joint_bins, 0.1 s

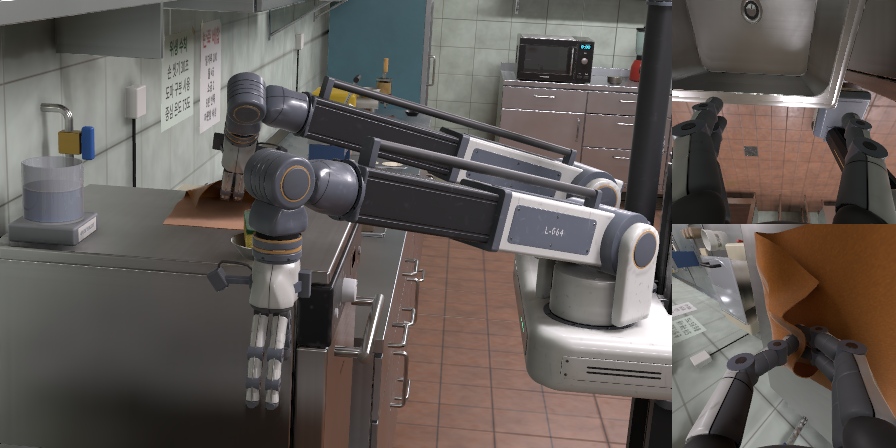R joints -28 106 263 -45 -108 -82, 683 -14 1217, 21 -65 -73, -4 74 -67, 0, tips 0 8 141, 12 16 145, -12 19 145. L joints 46 104 233 0 -104 44, 491 625 1128, 0 0 -100, 0 -100 0, 126, tips 0 75 145, 12 -74 147, -12 -74 147. Torso joints 704. Camera 293 1806 1632, 11 -96 -25, -99 -12 4

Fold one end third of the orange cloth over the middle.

128 128 128 128 128 128 0 128 128 128 128 128 128 128 128 128 128 128 128 128 128 128 255 128 128 128 128 128 128 128 128 128 128
